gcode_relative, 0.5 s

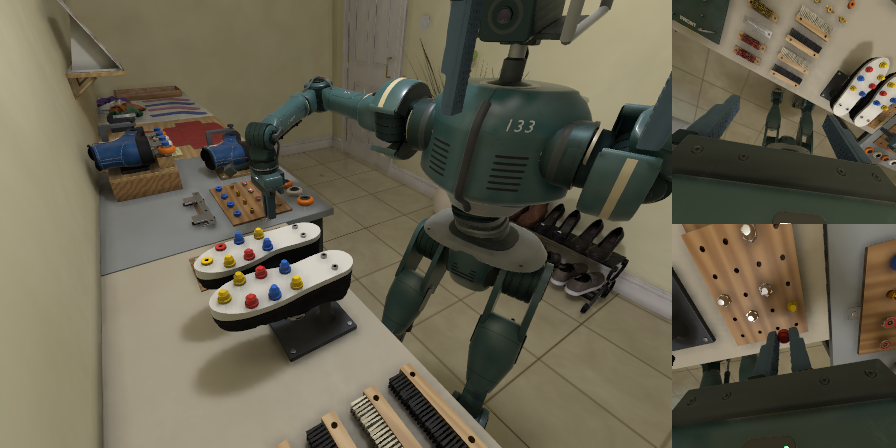R 279 -447 96, 0 1 -100, -27 -96 -1, 15. L 470 152 481, 0 0 -100, 0 -100 0, 110. Base. Camera 728 203 527, -63 -58 -52, -68 74 1

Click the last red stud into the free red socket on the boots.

T1 G91 G1 X77.9 Y46.9 Z66.3 A0.0 B-0.1 C0.2 S0.0
